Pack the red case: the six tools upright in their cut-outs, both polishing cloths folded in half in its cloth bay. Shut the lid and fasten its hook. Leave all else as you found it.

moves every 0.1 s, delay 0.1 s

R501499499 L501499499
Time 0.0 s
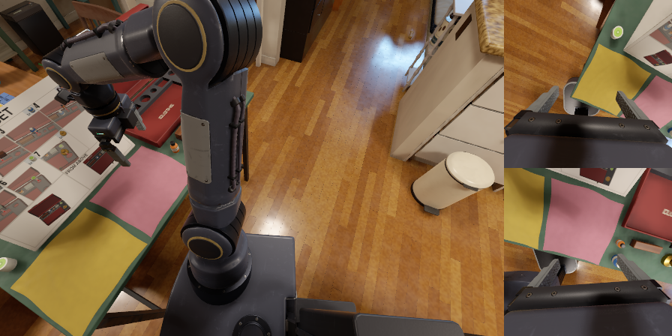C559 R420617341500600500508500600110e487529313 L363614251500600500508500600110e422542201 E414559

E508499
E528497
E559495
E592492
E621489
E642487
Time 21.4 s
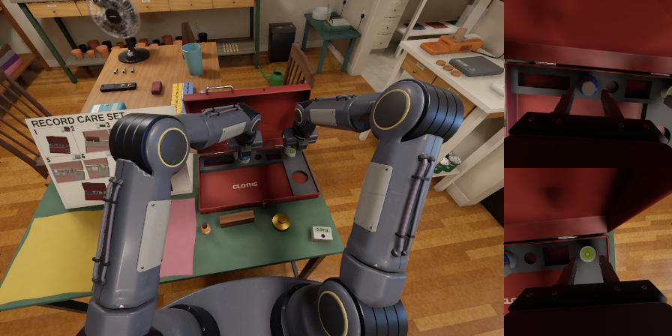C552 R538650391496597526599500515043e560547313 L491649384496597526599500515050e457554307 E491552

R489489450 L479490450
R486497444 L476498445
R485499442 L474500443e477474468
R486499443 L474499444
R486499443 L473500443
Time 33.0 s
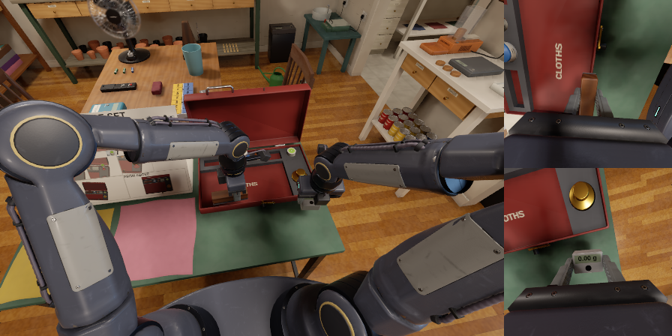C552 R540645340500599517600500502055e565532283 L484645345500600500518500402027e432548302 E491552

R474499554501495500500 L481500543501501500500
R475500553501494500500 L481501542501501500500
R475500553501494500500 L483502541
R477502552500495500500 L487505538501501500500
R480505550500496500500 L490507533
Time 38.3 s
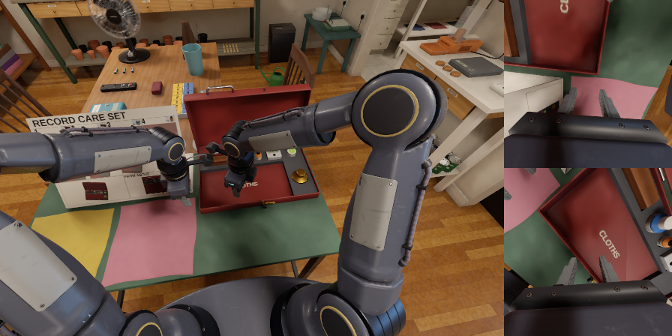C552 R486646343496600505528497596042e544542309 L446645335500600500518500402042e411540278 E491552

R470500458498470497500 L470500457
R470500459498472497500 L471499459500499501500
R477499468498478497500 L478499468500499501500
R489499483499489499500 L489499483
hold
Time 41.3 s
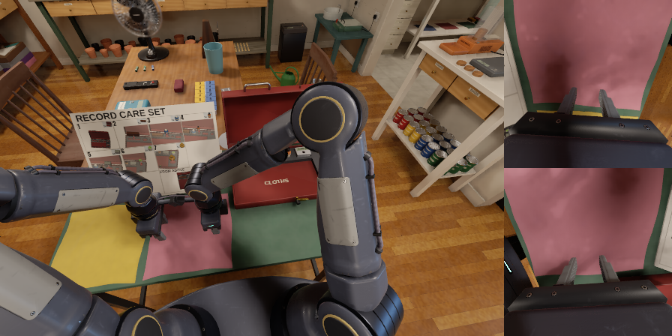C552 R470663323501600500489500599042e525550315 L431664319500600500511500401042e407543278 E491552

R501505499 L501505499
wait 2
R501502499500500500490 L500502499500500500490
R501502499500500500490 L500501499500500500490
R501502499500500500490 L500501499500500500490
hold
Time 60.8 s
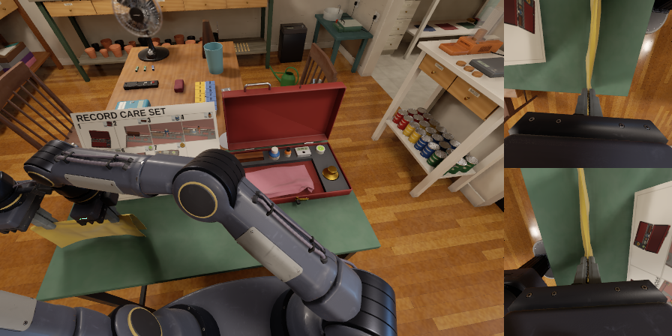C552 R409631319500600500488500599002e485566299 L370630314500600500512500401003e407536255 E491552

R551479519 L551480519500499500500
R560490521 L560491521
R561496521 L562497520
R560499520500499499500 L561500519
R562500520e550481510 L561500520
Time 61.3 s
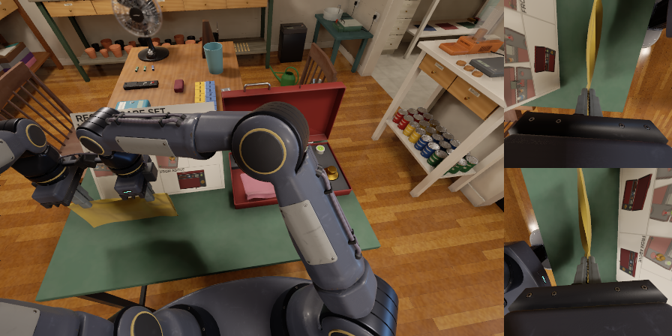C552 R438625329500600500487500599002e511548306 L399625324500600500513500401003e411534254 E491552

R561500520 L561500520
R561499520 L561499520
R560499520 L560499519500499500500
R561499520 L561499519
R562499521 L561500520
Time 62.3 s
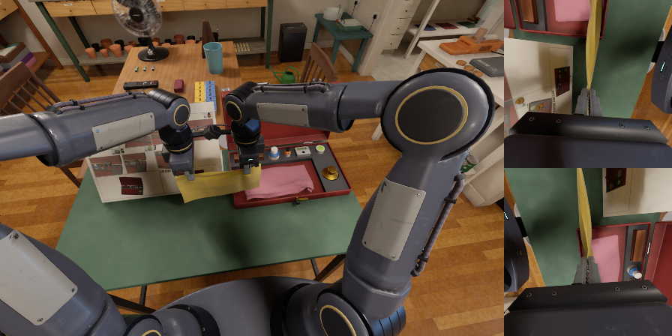C552 R501625351499600500486500599002e555538301 L462625346499600500514500401003e422539284 E491552

R556500530 L556500529
R550500536 L550500536500499499500
R543500543 L542501544
R539502549 L538503549
R535506549 L534507548
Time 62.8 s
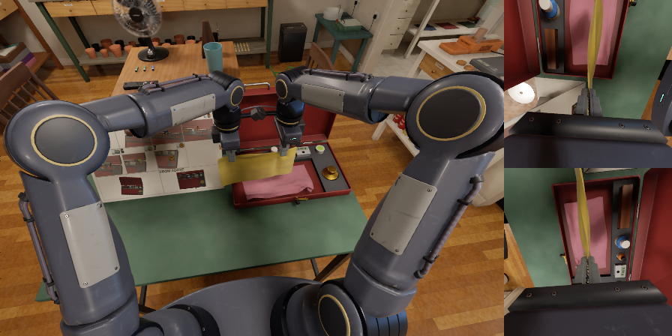C552 R526625371499600499486501599002e562542306 L487626366500600499515499401003e440551305 E491552

R532511542501500499500 L531511542
R527518526502500499500 L526518526502500500500
R520523508503500500500 L518523508504500500500
R510522490506500501500 L509522491506500501500
R505521481509500501500 L504521481509501501500e493486491
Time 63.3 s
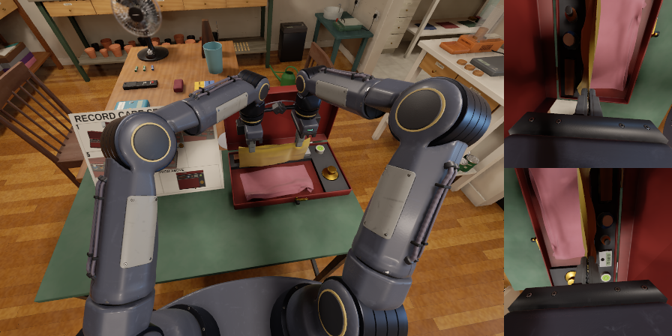C552 R539635381499600503486496599002e565547311 L499636375499600503515503401003e452560313 E491552

R503521478512500501500 L502520478513500502500e492481485
R502522478515500502500 L501522478515500502500e498479482
R503523478517500502500 L502523478516500502500e507480481
R503522478517500503500 L502522478517500503500e515481480
R503521480516500503500 L502521479517500503500
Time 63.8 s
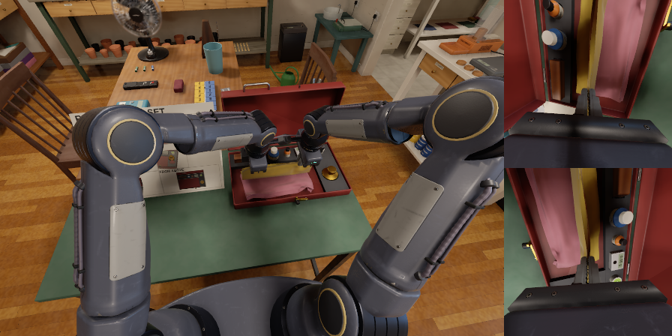C552 R541648370496595530486470594002e568540299 L501648365495595530514530406003e453550304 E491552

R502519483516500502500 L502519482515500502500
R500518485513500502500 L501516484512500502500
R499513488509500502500 L500512488509500501500
R499510490505500501500 L500507492506500501500
R499510489503500501500 L500506493505500501500
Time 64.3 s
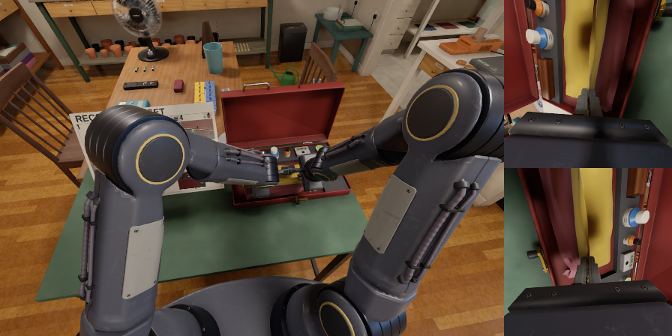C552 R541657363492588547487452587002e549536299 L502656358493587548512549413003e465546296 E491552

R501503493505500500500e426506504 L500506493505500501500
R503501495507500500500e438511504 L501507492506500501500
R503501496508501500512e455513505 L500506493506500501511
R503504495506501500500e470513508 L501505493505500501500
R502504496504500500500e480511508 L500504494503500500500
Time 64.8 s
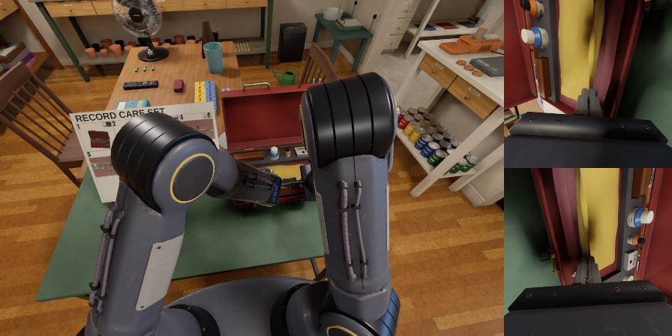C552 R542659360492583556488444582002e522540301 L502659355492582556511557418003e475546291 E491552

R501503497 L500503496
R500501498501500500500
hold
hold
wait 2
R500499499
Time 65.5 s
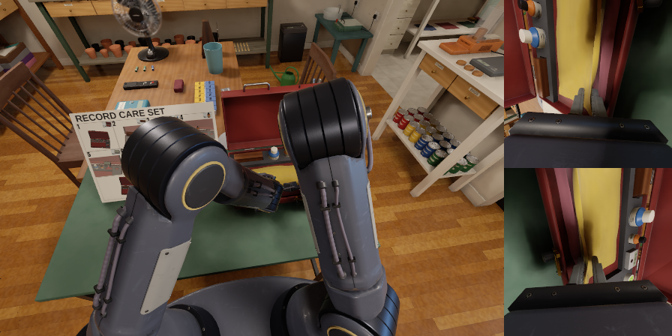C552 R542660360492582557488442581014e519542303 L502660354492582557511558419014e477546290 E491552

hold
R499499498 L499500498
L498500498
hold
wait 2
R501485490500501501514 L501485491501500500509
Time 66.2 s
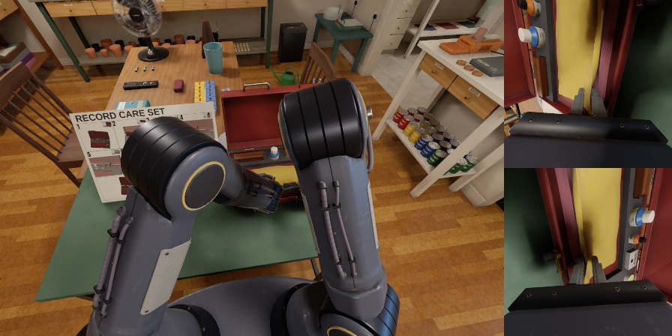C552 R542660359492582557488442581014e519542302 L502660354492582557511558419014e477546290 E491552

R503473482500503502500 L502469485
R503474481497510506500 L503454492500501498500
R503483487494518511500 L502448506499502496500
R503487492492523514500 L501444515499503495500
R503488493492524514500 L501444516499503496500
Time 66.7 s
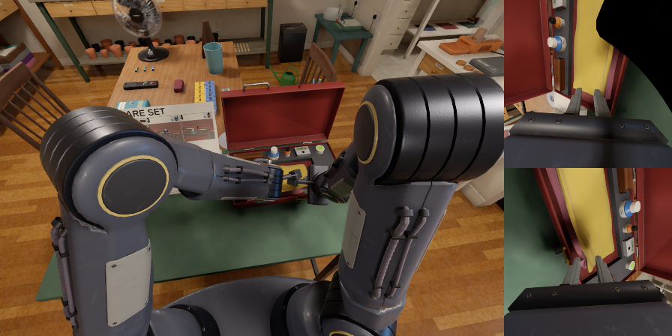C552 R544649352492584553515448584028e543530285 L503637354497582557512557419023e460537283 E491552

R502487492493524513500 L501444515499503496500
R502488491493524513500 L501445516499503495500
R500491489492523514500 L500446517499503495500
R498495488492523514500 L499446520500503495500
R496498488492523514500 L499448526500503495500
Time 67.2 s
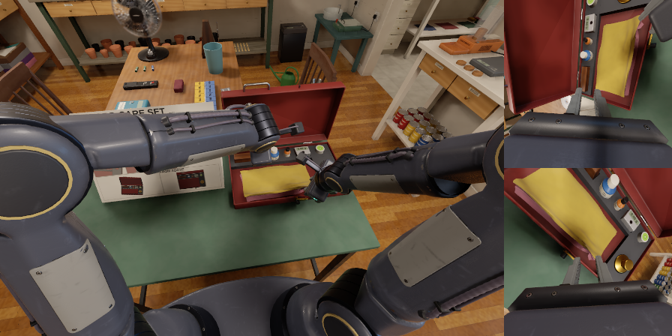C552 R544644348492589545561469573028e565531276 L504609363507583555512554417023e445534281 E491552

R495500487492523514500 L498452532499503495500
R495502486492523514500 L497459538499503494500
R494504485493523514500 L496464543500504494500
R494505485493524514500 L494471548500504494500
R494505485492523513500 L494479551500503495500
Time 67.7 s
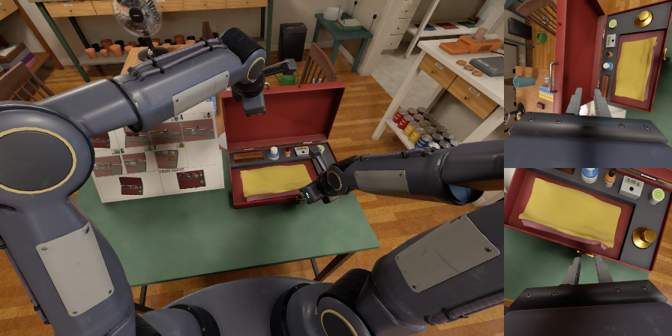C552 R542646341486592537591497542028e567531274 L503588384519583553512551415023e443540291 E491552

R493505485492523514500 L493486554500503495500
R493505486493522513500 L494491552500503495500
R496503491496514508500 L494496534
R498500496498505503500 L497498511
hold
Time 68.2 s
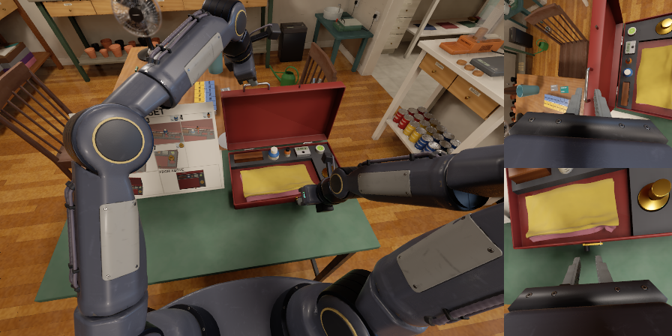C552 R540648336480592533598516513028e568531273 L500585404526582551512550414023e448552306 E491552

hold
hold
hold
R499500499
hold
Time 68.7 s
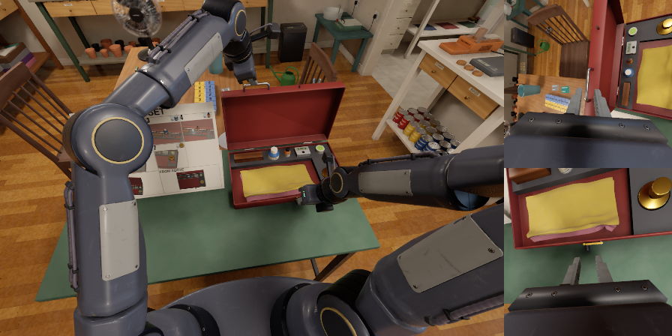C552 R539648336480592533598517513028e568531273 L500584404526582552512550414023e448551306 E491552

hold
hold
R497510503 L502506504500501499500
R494520506 L504513509499501499500
R494524508 L504517512
R495521507501500499500 L504515509
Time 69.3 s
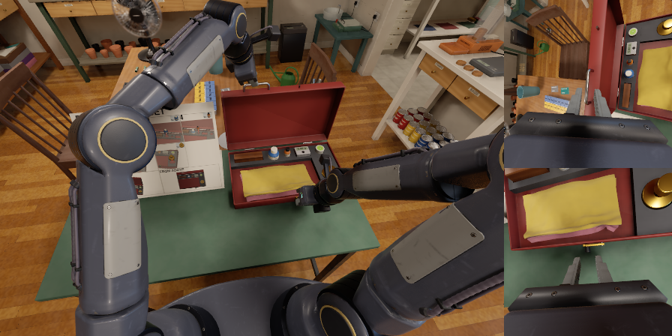C552 R538654338480592532598516513028e565532284 L502588407527582550512549414023e450555309 E491552

R495518505 L504512506
R495515504 L503510506
R497509502 L502506503
L500502500
hold
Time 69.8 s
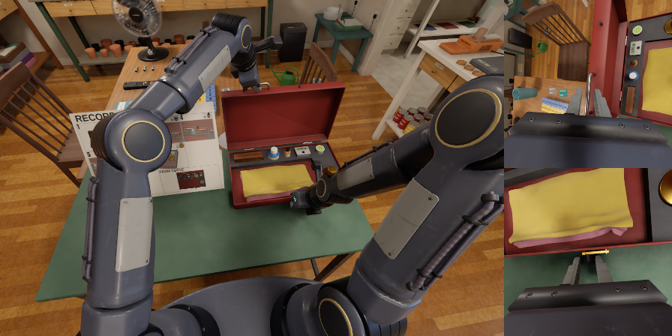C552 R536662341481592533598516513028e562536293 L503593410527582551512549414023e452558311 E491552

R500499499500500500480 L499499499500500500478
hold
hold
hold
L499499498
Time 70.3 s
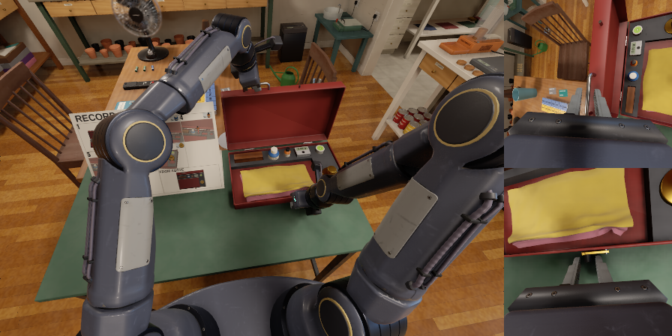C552 R536662341481592533598516513021e563536294 L503593410527582550512549414009e452558312 E491552

hold
L499499496
L501498487
R499499499500500500494 L502498476
L504499462498500499500
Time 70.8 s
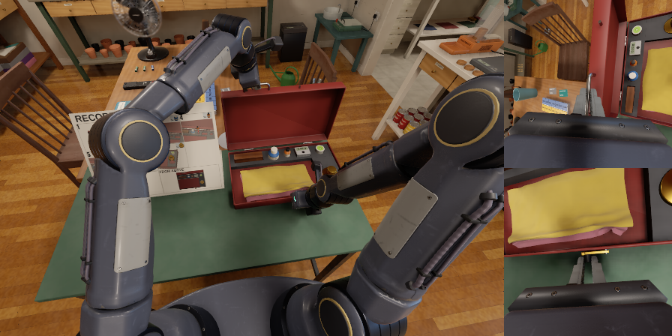C552 R536662341481592533598516513013e563536293 L504593407527582551512550414008e449554308 E491552

L506502452497500499500
L506507446497500499500
L507512444496500499500
L507517443496500500500
L507522445496500500500
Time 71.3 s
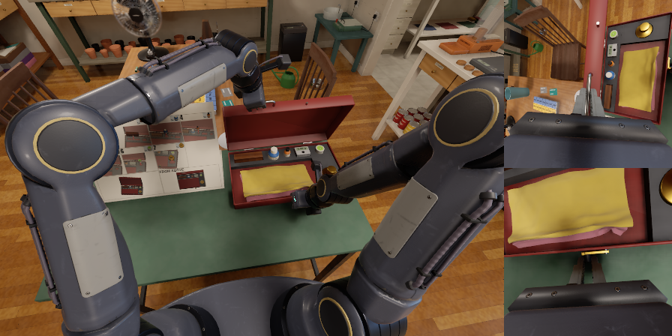C552 R536662341481592533598516513013e563536294 L507596382528583548512546412008e441540292 E491552

L506527448496500500500
L506531450496500500500
L505535453496500500500
L505539457
L504543460497501501500
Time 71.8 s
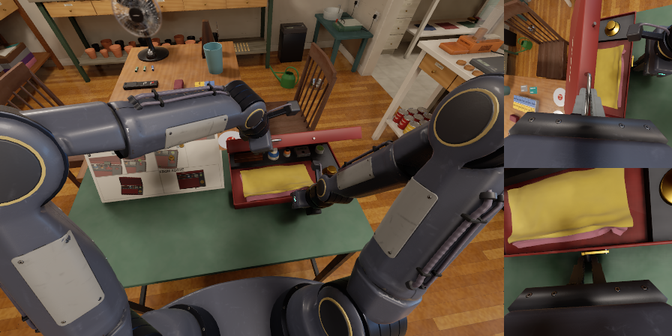C552 R536662341481592533598516513013e563536294 L511612357528585544513542410008e439534282 E491552

L504546464496501501500
L503548470496501501500
L502550474496501501500
L502546480
L501541485497501501500
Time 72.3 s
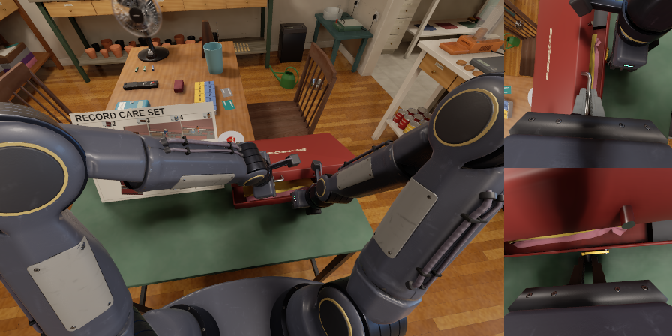C552 R536662341481592533598516513013e562536294 L513637342530587540514538409008e450535283 E491552

L500533490
L500525493498501502500
L499517495
L499511496
L499507497
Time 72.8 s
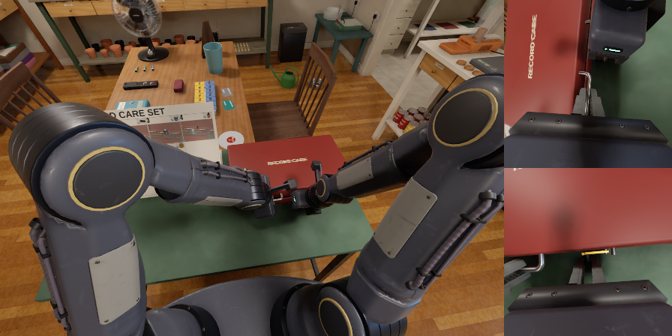C552 R536662341481592533598516513013e562536294 L513651338529587539514536408008e461537284 E491552

L499505497
L499503498499501501500
R499498499 L499503498
R501493500
R503487500 L499501498
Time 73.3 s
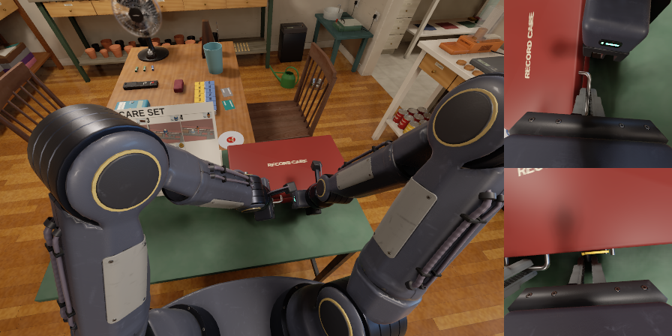C552 R536662341481593533598516513013e563535293 L513653338529588538514536408008e462538285 E491552

R508484501
R511485501501500500500
R515488502
R518491502
R519496502
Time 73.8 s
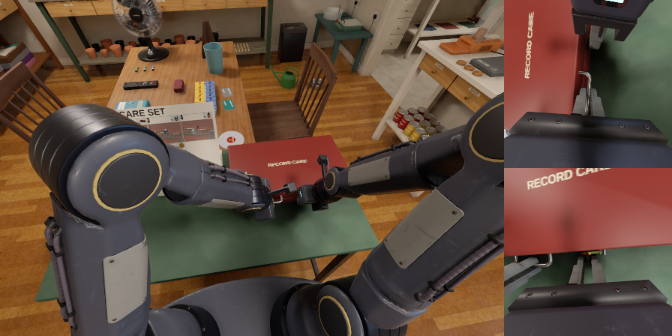C552 R541655342479592533597517514013e569534284 L514653338529588538514536408008e462538285 E491552

R518499502
R511501501
R505501500
hold
hold
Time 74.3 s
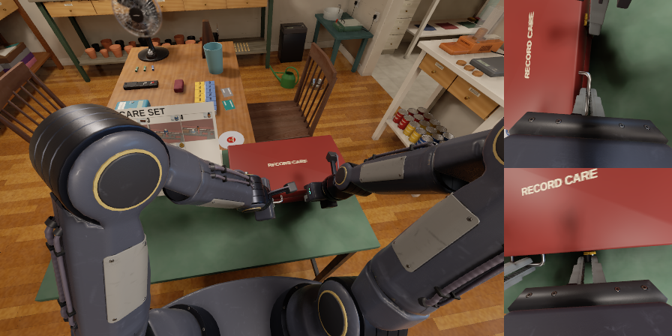C552 R545654342479592533597517514013e570534283 L514653338529588538515536408008e462538285 E491552

L500499499500500500500
hold
hold
hold
L500499499500500500500
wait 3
R503500500500501499511 L500499499500500500510
R502499500 L500499499500500500508
L500500498500501501500
L499500498499502501500
L499500499499501501500
